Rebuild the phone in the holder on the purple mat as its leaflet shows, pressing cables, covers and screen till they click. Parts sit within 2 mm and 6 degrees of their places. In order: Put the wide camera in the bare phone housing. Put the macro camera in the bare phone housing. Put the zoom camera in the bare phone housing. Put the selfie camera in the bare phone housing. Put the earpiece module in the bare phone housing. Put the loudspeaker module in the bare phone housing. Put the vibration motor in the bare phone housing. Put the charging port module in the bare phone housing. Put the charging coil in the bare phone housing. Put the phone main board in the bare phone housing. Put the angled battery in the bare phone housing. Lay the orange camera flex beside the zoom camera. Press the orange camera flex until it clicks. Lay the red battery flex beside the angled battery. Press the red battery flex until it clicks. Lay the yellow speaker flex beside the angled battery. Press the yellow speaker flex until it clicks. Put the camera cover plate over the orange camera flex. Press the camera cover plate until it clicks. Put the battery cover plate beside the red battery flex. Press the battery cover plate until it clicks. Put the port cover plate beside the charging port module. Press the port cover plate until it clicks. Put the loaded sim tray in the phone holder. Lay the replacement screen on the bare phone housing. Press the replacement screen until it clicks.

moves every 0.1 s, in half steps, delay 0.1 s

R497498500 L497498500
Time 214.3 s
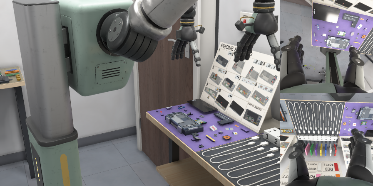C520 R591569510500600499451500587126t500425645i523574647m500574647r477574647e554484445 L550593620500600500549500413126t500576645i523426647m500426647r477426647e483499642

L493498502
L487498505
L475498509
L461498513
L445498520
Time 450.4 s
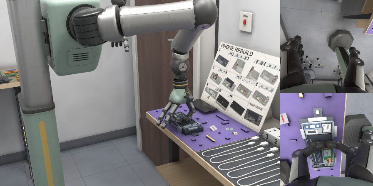C520 R539650578502599487408497461002t500489628i523596635m500508630r477596634e549534530 L476593699500600500539500408126t500576645i523426647m500426647r477426647e408511723

R500500497501500501500
hold
hold
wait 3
R500498500
hold
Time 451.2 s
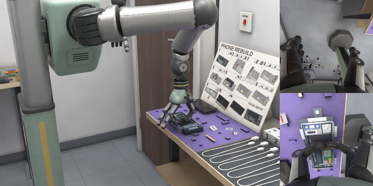C520 R540650578501599488408496461002t500489628i523596635m500508630r477596634e549534529 L476593699500600500539500408126t500576645i523426647m500426647r477426647e408511723

hold
R499500499
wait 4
Rm500499500
Rt500499500m500501500
hold
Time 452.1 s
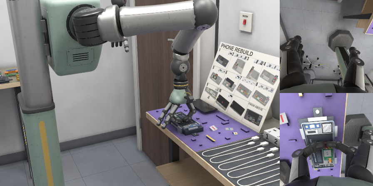C520 R540650578501599488408496461002t500489628i523596635m500508630r477596634e549534529 L476593699500600500539500408126t500576645i523426647m500426647r477426647e408511723

Rt500498500m500502500
Rt500496500i500503497m500506500r500503498
Ri500505496r500505496
Ri500505496r500505496
Ri500503497r500504497
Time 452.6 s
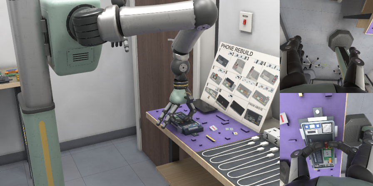C520 R540650578501599488408496461010t500485628i523599632m500512630r477598632e549534529 L476593699500600500539500408126t500576645i523426647m500426647r477426647e408511723

Rt500500501i500501499
R499496499t500500501i500501499
R499492499i500504496
R499486499i500504497
R499482499
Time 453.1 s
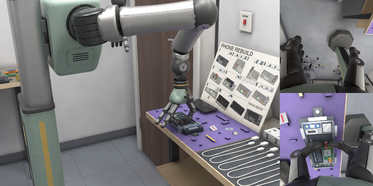C520 R540649578501599488408496461012t500484629i523600631m500514630r477603629e549534529 L476593699500600500539500408126t500576645i523426647m500426647r477426647e408511723

R499484499i500502498
hold
hold
R500498497
hold
R499494499501484499500t500504500m500497500
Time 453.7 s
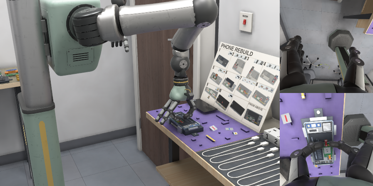C520 R540646578501599488408496461012t500484629i523603629m500514630r477603629e549532528 L476593699500600500539500408126t500576645i523426647m500426647r477426647e408511723

R497490500503456500500t500505500m500495500
R496490502504436501500t500505500
R496494502504428504500t500504500m500495500e499502477
R497496500504424504500t500504500m500495500e499516472
R500498500504426504500t500504500m500495500
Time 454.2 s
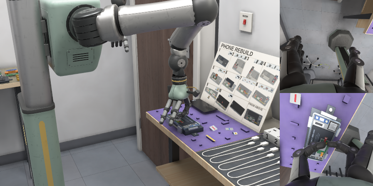C520 R539645579504600493438497421001t500490629i523603629m500508631r477602629e549531526 L475593699500600500539500408126t500576645i523426647m500426647r477426647e408511723

R499500501503424506500t500502500m500499500
R497502500503426506500t500505496i500498502m500491494r500499501
R496504502503426506500t500502498i500494505m500495497r500494505e499510483
R499508501502426507500i500494505m500497499
R500512500500432506500i500494505m500497499r500494505
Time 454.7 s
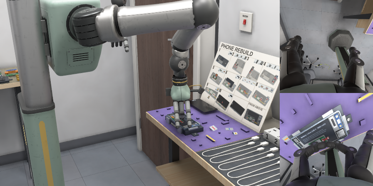C520 R539645580502600498505498400000t500492629i523599632m500506630r477599632e548532521 L476593699500600500539500408126t500576645i523426647m500426647r477426647e408511723

R499516501500446503500i500494505r500495504
R497516500501466501500t500501499i500495503m500497498
R499512499501486501500i500499501r500499501
R500508497i500502498m500498498
R499508499500500500500t500501499i500504497r500501499
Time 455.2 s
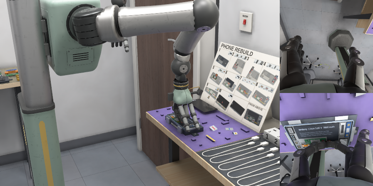C520 R539649581500600499539499408000t500491629i523592638m500506630r477594636e549534522 L476593699500600500539500408126t500576645i523426647m500426647r477426647e408511723

R499508499m500498499r500501499
R499510499t500504498i500504497m500492496r500502498
R500512497t500512492i500503498m500480486r500503498
R498514496t500519486i500499500m500471475r500501499
R498514496t500520486i500496502m500471475r500499501
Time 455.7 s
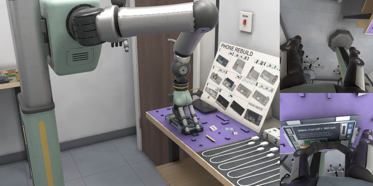C520 R539651581500600499539499408000t500493626i523595635m500504628r477593637e549535522 L475593699500600500539500408126t500576645i523426647m500426647r477426647e408511723

R498514496t500519487i500495504r500498502
R500506494i500493504r500498501
R500492494i500493504
R498480496i500494503
R497472497t500519485i500494503m500471474r500502499
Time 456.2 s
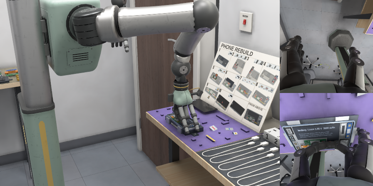C520 R539650581500600499539499408000t500494627i523586641m500504629r477586642e549535522 L476593699500600500539500408126t500576645i523426647m500426647r477426647e408511723

R497476497i500493503
R497488497i500494503
hold
hold
hold
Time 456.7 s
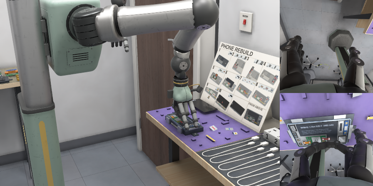C520 R539646580500600499539499408000t500494627i523578645m500504629r477588640e548532521 L476593699500600500539500408126t500576645i523426647m500426647r477426647e408511723

Rt500517486i500496501m500473475r500499501
R499498499t500513489i500493503m500477481r500496503
R497498500t500510492i500493503m500482486r500494503
Rt500506495i500493503m500487491r500494503
Rt500502497i500493502m500493495r500496502
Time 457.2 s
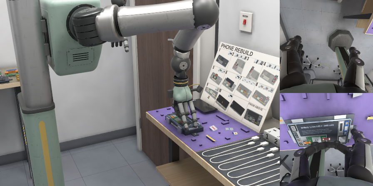C520 R539646581500600499539499408000t500493627i523571648m500504629r477582644e548532521 L476593699500600500539500408126t500576645i523426647m500426647r477426647e408511723

Rt500498499i500494502m500500499
Rt500497500i500503499m500503500r500509495
Ri500511496r500514492
R505496491500512497500t500498501i500511495m500502501r500514492
R516492480501534493500t500496501i500514493m500505501r500514491
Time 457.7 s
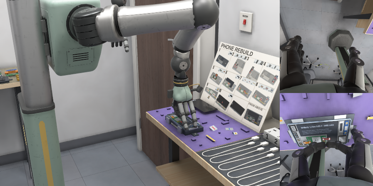C520 R539646581500600499538499407000t500489627i523575646m500507629r477585643e548532521 L476593699500600500539500408126t500576645i523426647m500426647r477426647e408511723

R525490471504554490500t500493501i500517490m500508502r500508494
R529494464504564487500i500518489m500508501r500511491
R530498462500566486500i500516489r500510492
R531500464498566487500m500502500
R530500465497566486500t500500501i500505495
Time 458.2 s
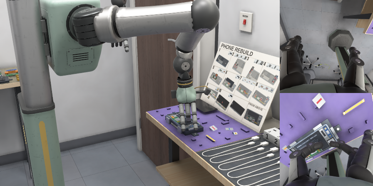C520 R546645572510599497485499401015t500483628i523599632m500515631r477601631e547533513 L476593698500600500539500408126t500576645i523426647m500426647r477426647e408511723

R530502465494568486500e503500511
R532504466493566487500m500499500
R533504465493566487500t500501500
R530508465491566489500i500501500
R532512466490564490500t500501500i500500501m500499500
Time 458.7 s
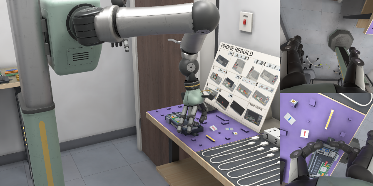C520 R556646563515597483429499430014t500483629i523602629m500515631r477603629e547535514 L476593699500600500539500408126t500576645i523426647m500426647r477426647e408511723

R526514472491552495500i500500501
R518518481493538496500
R508514488494522497500
R501506496499508499500i500501499
hold
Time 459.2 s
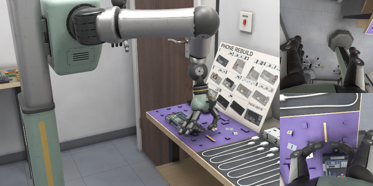C520 R561650557511595471408498461013t500484629i523601631m500514631r477603629e548539519 L476593699500600500539500408126t500576645i523426647m500426647r477426647e408511723

hold
R500510497
R500522497
R499524499
R499518499e503506511
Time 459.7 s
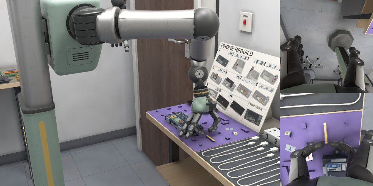C520 R561653557511595471408499461013t500484629i523601631m500514631r477603629e549541519 L476593699500600500539500408126t500576645i523426647m500426647r477426647e408511723

R497508497
hold
R499498499
hold
hold
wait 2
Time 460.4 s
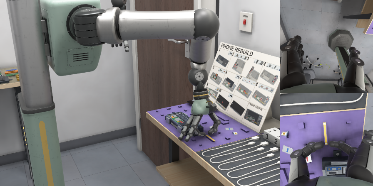C520 R561655557511595471408499461013t500484629i523601631m500514631r477603629e549541520 L476593699500600500539500408126t500576645i523426647m500426647r477426647e408511723

R497500500
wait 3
Rt500504500m500497500
Rt500505500m500495500
Rt500505500m500495500
Rt500504500m500495500
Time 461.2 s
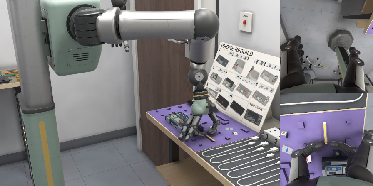C520 R561655557511595471408499461008t500486629i523601631m500512631r477603629e549541521 L476593699500600500539500408126t500576645i523426647m500426647r477426647e408511723

Rt500504500m500495500
Rt500504500m500495500
R500496497t500500499i500501499m500498499
R500494497i500499500m500498498r500498501
R499490499r500498502
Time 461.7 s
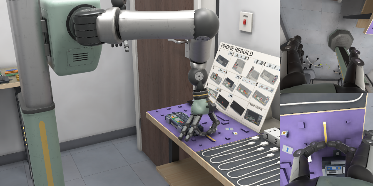C520 R561655557511595471408499461001t500490630i523601631m500508632r477603629e549541521 L476593699500600500539500408126t500576645i523426647m500426647r477426647e408511723

R499486499r500496503
R499484499
R499482499i500503497m500499499r500497502
R499484499
hold
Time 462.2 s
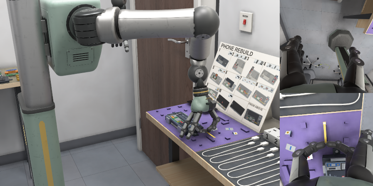C520 R561651557511595472408499461001t500489629i523596635m500508631r477598633e549539520 L476593699500600500539500408126t500576645i523426647m500426647r477426647e408511723

hold
hold
R486490509
R471482525
R455482542e504478551
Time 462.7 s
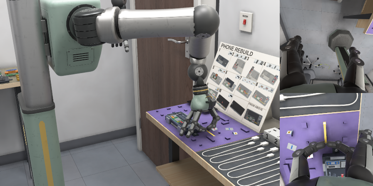C520 R560650558511595471408499461001t500489629i523595636m500508630r477597633e549538520 L476593699500600500539500408126t500576645i523426647m500426647r477426647e408511723

R444486551500498500500e505476565
R441490554e502486571
R441496554e500482576
R448500544e496490568
R455500540t500501499r500499501
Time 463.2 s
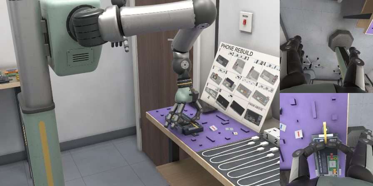C520 R546647572512595471408499460001t500489629i523595636m500508630r477597633e549533536 L475593699500600500539500408126t500576645i523426647m500426647r477426647e408511723

R461502532
R470502524500498500500
R478504518
R485506513
R492504506
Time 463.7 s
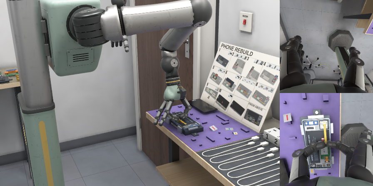C520 R536647580512595471409499459001t500489629i523595636m500508630r477597634e548535547 L476593699500600500539500408126t500576645i523426647m500426647r477426647e408511723

hold
hold
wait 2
R499502499
R500504497500502500500
R500506497
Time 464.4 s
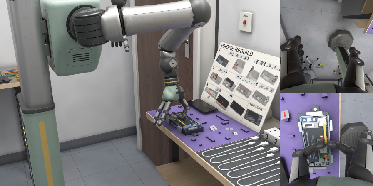C520 R535648581512595471409499459001t500489629i523595636m500508630r477597634e548535549 L476593699500600500539500408126t500576645i523426647m500426647r477426647e408511723

R498506496
hold
hold
hold
R500500497500498500500
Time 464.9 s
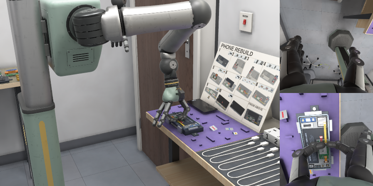C520 R535649581511595471408499460001t500489629i523595636m500508630r477597634e548536549 L476593699500600500539500408126t500576645i523426647m500426647r477426647e408511723

hold
R499498499500498500500
hold
hold
hold
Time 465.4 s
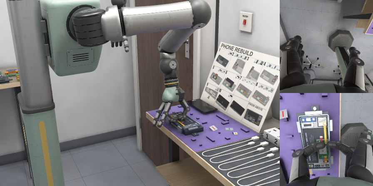C520 R535649581512595471409499459002t500489629i523595636m500508630r477597634e548536549 L476593699500600500539500408126t500576645i523426647m500426647r477426647e408511723

Ri500502498m500499500
Rt500500501i500501500m500499500
Rt500499500m500501500
R500500497i500501499
Rt500497500i500502498m500504500r500501499
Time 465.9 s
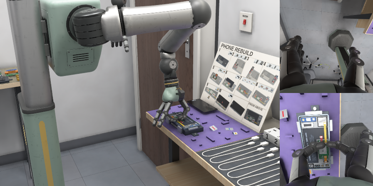C520 R535649581512595471409499459002t500488629i523595636m500508630r477597634e548536549 L476593699500600500539500408126t500576645i523426647m500426647r477426647e408511723

Rt500496500i500504497m500506500r500503498
Ri500503498m500506500
Rm500505501
hold
hold
R499496499
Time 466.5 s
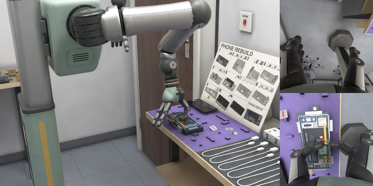C520 R535649581512595471409499459012t500485629i523598633m500514630r477600632e548536549 L476593699500600500539500408126t500576645i523426647m500426647r477426647e408511723

R499492499
R499486499i500501499m500500501r500500499
R500482497i500503497m500499500r500502498e499474501
R500484497i500504497e496478507
Rr500503498e497492506
